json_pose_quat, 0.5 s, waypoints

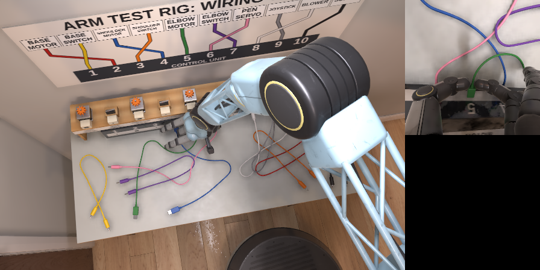R 716 254 27, 15 10 -98, 1 99 10, 8, tips 0 -17 158, 30 112 167, 0 14 159, -30 114 166. Base. Camera 361 338 1157, 28 -8 -96, -27 -96 0
{"arm": {"position": [0.716, 0.254, 0.027], "rotation": [0.073, 0.009, 0.996, 0.051], "gripper": 0.008, "thumb": [0.000, -0.017, 0.158], "index": [0.030, 0.112, 0.167], "middle": [0.000, 0.014, 0.159], "ring": [-0.030, 0.114, 0.166]}, "base": [0.000, 0.000, 0.000]}

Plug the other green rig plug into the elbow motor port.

{"arm": {"position": [0.689, 0.264, 0.075], "rotation": [0.077, 0.086, 0.992, 0.042], "gripper": 0.027, "thumb": [0.000, -0.027, 0.158], "index": [0.030, 0.125, 0.157], "middle": [0.000, 0.025, 0.160], "ring": [-0.030, 0.125, 0.157]}}
